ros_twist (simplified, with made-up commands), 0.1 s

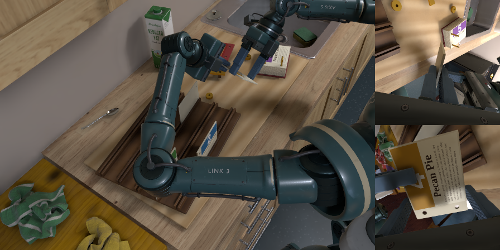R 455 149 199, -18 68 -71, 19 -68 -71, 89. L 492 187 217, 19 -68 -70, 17 -68 71, 7. Base. Camera -187 559 878, 61 -22 -76, -43 -90 -8

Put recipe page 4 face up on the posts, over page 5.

right_twist: {linear: {x: 0.000, y: 0.000, z: 0.000}, angular: {x: 0.00, y: 0.00, z: 0.00}}
right_gripper: {position: 0.083}
left_twist: {linear: {x: 0.000, y: 0.000, z: 0.000}, angular: {x: 0.00, y: 0.00, z: 0.00}}
left_gripper: {position: 0.014}
cmd_vel: {linear: {x: 0.000, y: 0.000}, angular: {z: 0.00}}
